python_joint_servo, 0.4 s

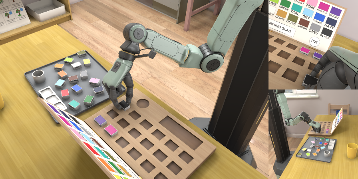R joints 20 9 112 30 -93 -17, 573 -42 909, -5 27 -96, 98 18 0, 13, tips 20 34 149, 20 78 151, 8 54 78, -13 51 69. Torso joints 663. Base. Camera 865 564 1607, -36 -64 -68, -87 49 0
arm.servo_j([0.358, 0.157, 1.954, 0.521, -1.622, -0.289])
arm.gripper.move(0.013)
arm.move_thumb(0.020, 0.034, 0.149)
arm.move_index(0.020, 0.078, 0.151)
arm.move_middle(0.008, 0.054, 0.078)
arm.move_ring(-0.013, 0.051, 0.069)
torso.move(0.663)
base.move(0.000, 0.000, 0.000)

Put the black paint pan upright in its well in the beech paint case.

arm.servo_j([0.358, 0.156, 1.953, 0.521, -1.620, -0.290])
arm.gripper.move(0.014)
arm.move_thumb(0.020, 0.033, 0.149)
arm.move_index(0.020, 0.079, 0.151)
arm.move_middle(0.008, 0.053, 0.078)
arm.move_ring(-0.013, 0.050, 0.069)
